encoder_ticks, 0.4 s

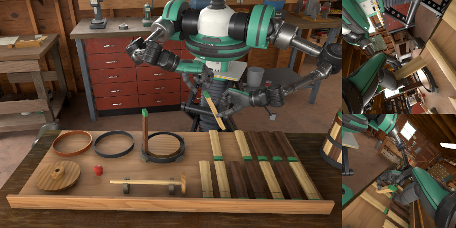R joints 77 11 -56 68 118 -91 -69, 447 85 1044, -24 31 -92, -54 75 39, 32, tips 15 23 124, 24 71 126, 6 71 125, -10 40 66, -21 39 60. L joints 26 76 -39 117 141 -53 -161, 398 140 925, 58 -68 -45, 76 65 0, 29, tips 16 -26 124, 24 -69 125, 6 -69 125, -10 -43 56, -22 -42 51. Torso joints 255. Base. Camera 1251 368 1440, -76 -39 -52, -45 90 -1
2925,2176,1411,2821,3396,1011,1266,32,15,23,124,24,71,126,6,71,125,-10,40,66,-21,39,60,2339,2911,1604,3375,3652,1445,218,29,16,-26,124,24,-69,125,6,-69,125,-10,-43,56,-22,-42,51,255,0,0,2048

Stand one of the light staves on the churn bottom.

2925,2141,1408,2774,3403,976,1214,33,15,23,124,24,71,125,6,71,125,-10,40,65,-21,39,60,2338,2912,1604,3374,3653,1444,217,14,17,-46,118,23,-59,123,6,-59,122,-11,-42,56,-22,-42,51,255,0,0,2048
